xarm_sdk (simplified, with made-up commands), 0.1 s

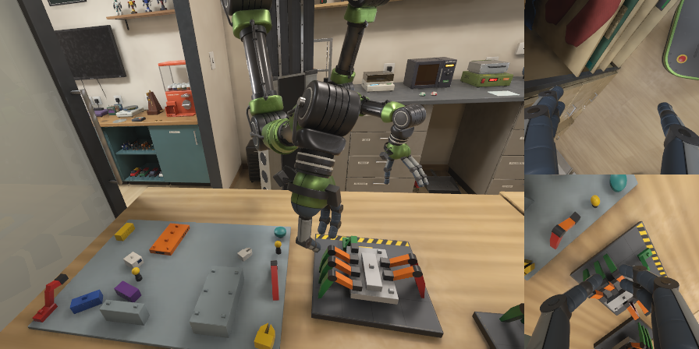R 550 -321 967, -2 20 -98, -37 91 19, 23, tips 0 -22 146, 12 18 147, -12 19 147. L 330 221 799, 42 0 -91, -91 0 -42, 126, tips 0 75 145, 12 -74 147, -12 -74 147. Base. Camera 841 -559 1312, -80 35 -48, 44 89 -8
right.set_servo_cartesian([550.2, -320.6, 967.3, 168.8, 3.5, -158.5])
right.set_gripper_position(155)
right.move_thumb(0.0, -21.6, 145.8)
right.move_index(11.5, 18.3, 146.8)
right.move_middle(-11.5, 18.6, 147.1)
left.set_servo_cartesian([330.1, 220.6, 798.8, -155.3, 0.0, -89.9])
left.set_gripper_position(850)
left.move_thumb(0.0, 75.2, 145.4)
left.move_index(11.5, -74.1, 146.5)
left.move_middle(-11.5, -74.1, 146.5)
base.move(0.0, 0.0, 0.0)

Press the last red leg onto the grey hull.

right.set_servo_cartesian([529.9, -347.6, 968.0, 170.7, 19.0, -176.2])
right.set_gripper_position(144)
right.move_thumb(0.0, -19.9, 145.5)
right.move_index(11.5, 18.4, 146.7)
right.move_middle(-11.5, 18.5, 147.1)
left.set_servo_cartesian([330.1, 220.7, 798.4, -155.3, -0.1, -89.9])
base.move(0.0, 0.2, 0.0)
